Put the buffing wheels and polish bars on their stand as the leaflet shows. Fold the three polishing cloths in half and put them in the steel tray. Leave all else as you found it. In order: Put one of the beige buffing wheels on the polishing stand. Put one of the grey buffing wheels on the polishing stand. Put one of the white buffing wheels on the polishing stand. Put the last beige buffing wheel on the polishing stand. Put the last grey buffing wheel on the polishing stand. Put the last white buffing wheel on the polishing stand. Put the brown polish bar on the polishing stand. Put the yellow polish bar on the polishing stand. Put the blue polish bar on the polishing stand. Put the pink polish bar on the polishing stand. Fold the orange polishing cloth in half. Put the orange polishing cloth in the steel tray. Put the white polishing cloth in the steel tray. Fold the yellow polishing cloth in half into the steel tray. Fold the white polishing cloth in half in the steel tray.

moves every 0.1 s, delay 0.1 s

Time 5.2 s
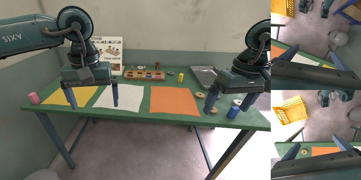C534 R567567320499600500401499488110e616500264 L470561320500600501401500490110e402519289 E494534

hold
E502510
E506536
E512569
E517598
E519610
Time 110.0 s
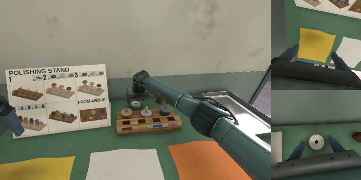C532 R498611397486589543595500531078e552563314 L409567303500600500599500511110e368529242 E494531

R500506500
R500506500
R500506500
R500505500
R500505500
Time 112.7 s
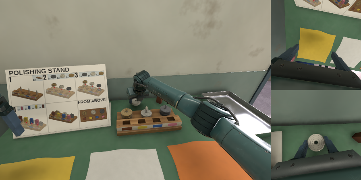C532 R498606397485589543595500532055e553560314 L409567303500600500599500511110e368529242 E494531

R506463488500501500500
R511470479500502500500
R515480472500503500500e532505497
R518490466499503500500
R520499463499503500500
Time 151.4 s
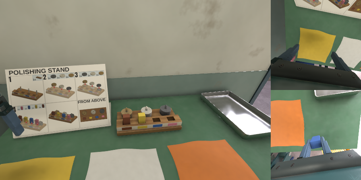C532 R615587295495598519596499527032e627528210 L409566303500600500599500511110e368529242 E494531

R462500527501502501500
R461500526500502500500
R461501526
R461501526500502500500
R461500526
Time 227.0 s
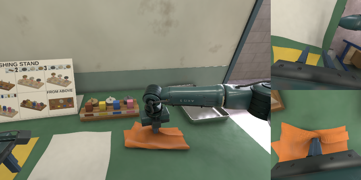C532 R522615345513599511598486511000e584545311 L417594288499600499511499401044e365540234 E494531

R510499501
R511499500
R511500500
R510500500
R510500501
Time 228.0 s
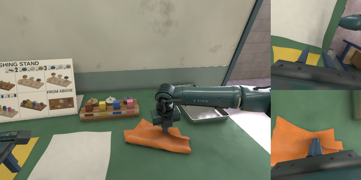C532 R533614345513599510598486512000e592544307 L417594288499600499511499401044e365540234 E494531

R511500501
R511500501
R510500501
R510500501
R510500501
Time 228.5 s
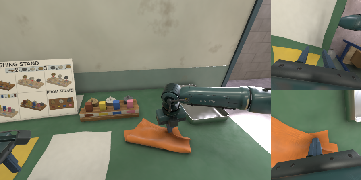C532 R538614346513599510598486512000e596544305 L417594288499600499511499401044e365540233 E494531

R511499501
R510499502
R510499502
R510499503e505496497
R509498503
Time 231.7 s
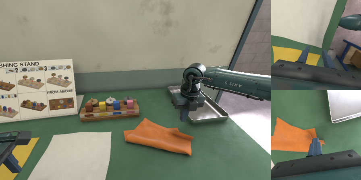C532 R548599347500600500599500512000e605540299 L417595288499600499511499401044e365540234 E494531

R475508500
R473509500
R472509500500501501500e482500512
R473509500
R473509500
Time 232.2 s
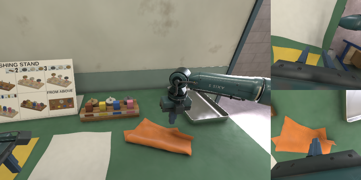C532 R535602347500600500599501511000e596540305 L417594288499600499511499401044e365540234 E494531

R474510500
R477512500
R484517500
R490521500
R496520500
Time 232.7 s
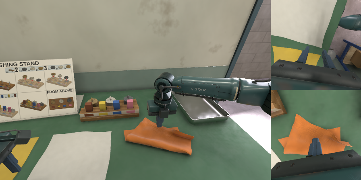C532 R523610346499600499599501511000e588544310 L417594288499600499511499401044e365540234 E494531

R499515500
R501508500
R500503500
R500500500
hold
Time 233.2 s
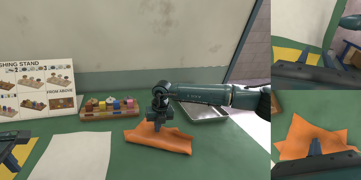C532 R523615346499600499599501511000e587546310 L417594288499600499511499401044e365540234 E494531

hold
R500500500
hold
R500501500
hold
R499501499500498500500
R497501499500496499500
R494502498500494499500
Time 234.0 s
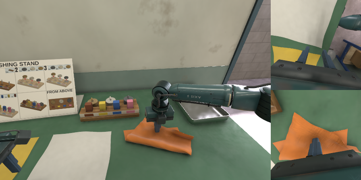C532 R522615346500600500599500514000e587546310 L417594288499600499511499401044e365540234 E494531

R493501497500492500500
R492501496500491500500
R492501496500491500500
R493501496500492500500
R493501497500492500500
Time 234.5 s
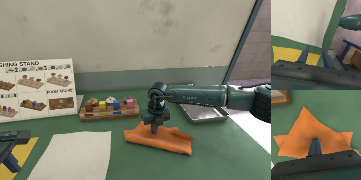C532 R518616344500600500596500529000e584546311 L417594288499600499511499401044e365540234 E494531

R493501497501492500500
R493501497501492500500
R494501497500493500500
R495501498500495500500
R498501499500497500500
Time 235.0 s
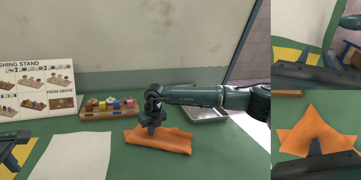C532 R515616343500600501591500541000e582546312 L417594288499600499511499401044e365540234 E494531

hold
hold
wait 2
R500496500500501500500
R499492500499503500510
R499488503499505500507
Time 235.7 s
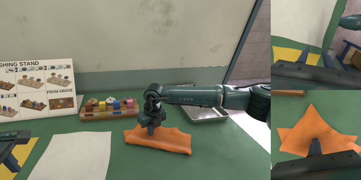C532 R515615343500600500592500540001e582546312 L417594288499600499511499401044e365540234 E494531

R498486506500507500515
R497487511500509500500
R496490515500509500520
R495492517500509500500
R495492517500509500515
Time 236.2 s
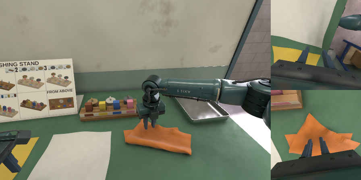C532 R513609349500600500597500526027e579544313 L417594288499600499511499401044e365540233 E494531

R495493517500509500500
R496493517500509500509
R496494514500508500500
R497495510501506500500
hold
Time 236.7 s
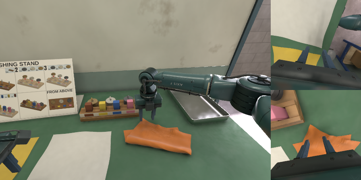C532 R511606356500600499599500511045e573543314 L417594288499600499511499401044e365540233 E494531

R500499502
hold
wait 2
R500503500
R500507500
R500512501
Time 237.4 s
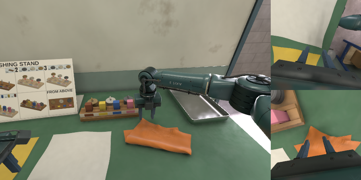C532 R511607357500600500599500511045e573543315 L417594288499600499511499401044e365540234 E494531

R499515501
R499517500
R499516500
R500512500
R500509500
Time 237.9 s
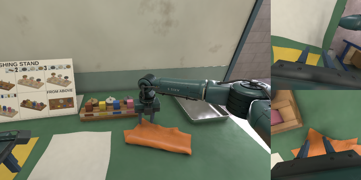C532 R511614357500600500599500511045e571547315 L417594288499600499511499401044e365540234 E494531

hold
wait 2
R500500500
hold
R500502500
R500503500
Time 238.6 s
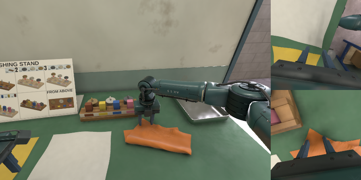C532 R511616357500600500599500511045e571548315 L417594288499600499511499401044e365540234 E494531

R500504500
R500504500
R500505500
hold
hold
R500505500499500499496
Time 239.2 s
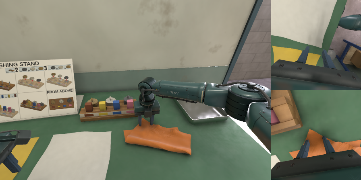C532 R510616357500600500599500511045e571548315 L417594288499600499511500401044e365540234 E494531

hold
R500504500
R500504500500500500500
hold
hold
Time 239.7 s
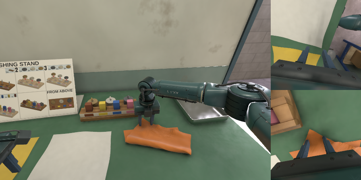C532 R510616357499600499599501511041e571548315 L417594288499600499511499401044e365540234 E494531

hold
hold
R501505500500500499495
hold
R502505500500500499495
hold
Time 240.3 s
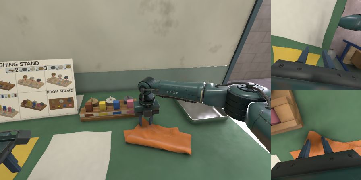C532 R510616357499600500599501512033e571548315 L417594288499600499511500401044e365540234 E494531

R502504500500500499494
hold
R502505500500500499495 L500500500
hold
R502505500500500499494
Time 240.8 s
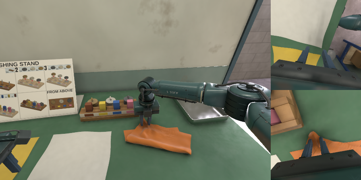C532 R510616358499600500599501512024e571548315 L417594288499600499511499401044e365540234 E494531

hold
R502505500500501499495
hold
R502504500500500499492
R502505500500500499492
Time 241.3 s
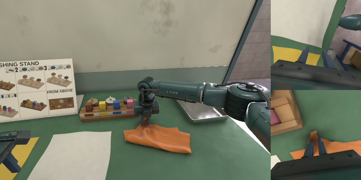C532 R510616358500600500599500511011e571548315 L417594288499600499511499401044e365540234 E494531

hold
hold
R502504499
hold
R501505500
R501505500499500500495
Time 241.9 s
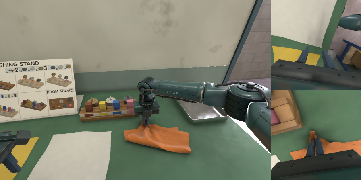C532 R510616358500600500599500511005e571548315 L417594288499600499511499401044e365540233 E494531

hold
hold
hold
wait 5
R501500500
R501499498
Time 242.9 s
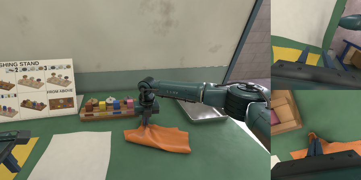C532 R510616358500600499599500511002e571548315 L417594288499600499511499401044e365540234 E494531

R499497497501499499500
R497494496501497500500
R494495495500494500500
R492497495500492500500
R490499494500491500500
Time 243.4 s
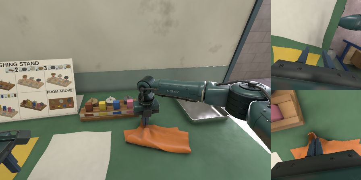C532 R509615355500600500599500517002e570547315 L417594288499600499511499401044e365540233 E494531

R491499494500490500500
R491500493500490500500
R490500493500490500500
R490500493500490500500
R491500493500491500500
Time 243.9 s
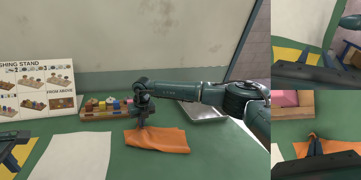C532 R504614352500600500594500534002e568547315 L417594288499600499511499401044e365540233 E494531

R492500493500491500500
R492500492500491500500
R492501491500490500500
R492501491500490500500
R492502491499491500500
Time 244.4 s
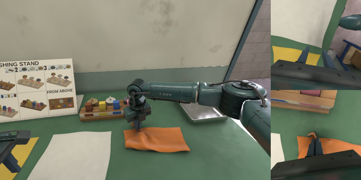C532 R500614348500600501587499550002e566547315 L417594288499600499511499401044e365540233 E494531

R493502491499491500500
R493501491500490500500
R493501491500491500500
R494501493500493500500
R495501495500495500500
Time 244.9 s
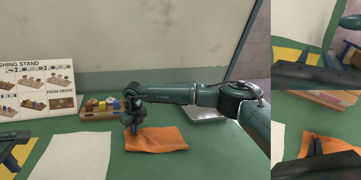C532 R496615343500600500577500563002e565547316 L417594288499600499511499401044e365540233 E494531

R497500497500497500500
hold
hold
hold
R500500500500500500540
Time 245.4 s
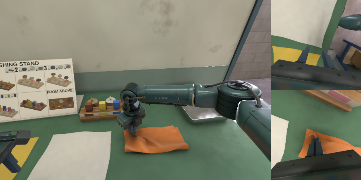C532 R495615342500600501575499566002e564547316 L417594288499600499511499401044e365540233 E494531

R500500500500500500540
R501500500500500500539
hold
hold
hold
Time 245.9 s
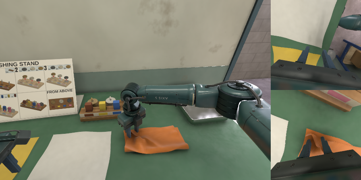C532 R495615342500600501575499566043e565547316 L417594288499600499511499401044e365540233 E494531

hold
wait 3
R499495500
R499488500
R500480499
R503478498499499500500
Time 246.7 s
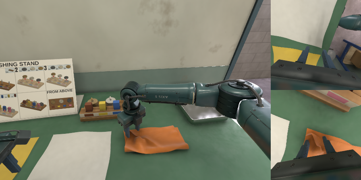C532 R495612342500600501575500566046e565545316 L417594288499600499511499401044e365540233 E494531

R506481496499493500500
R509487494500488500503
R513492491500484500500
R515495489500483500500
R515496489499483500500
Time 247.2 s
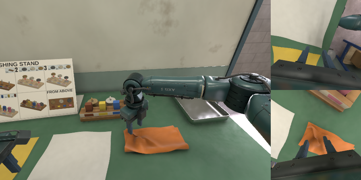C532 R499604339500600500562500579049e572542315 L417594288499600499511499401044e365540233 E494531

R515496489499482500505
R516497489499482500500
R516497489500483499500
R515496489500482499500
R515496489500482500504
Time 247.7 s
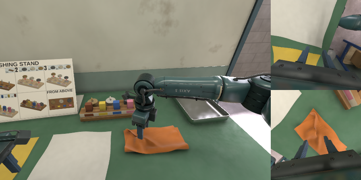C532 R508602333500600500533500594054e581541312 L417594288499600499511499401044e365540233 E494531

R515496489499483500500
R515496489499483500500
R515496489500482500500
R515496489500483500503
R512497491500486500500
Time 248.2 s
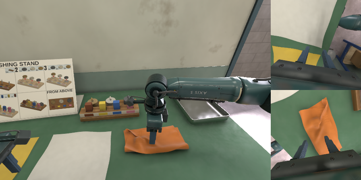C532 R516600327500600500501500600061e590540308 L417594288499600499511499401044e365540233 E494531

R509498494499490500500
hold
R502500499500499499500
hold
R500500500500500500500
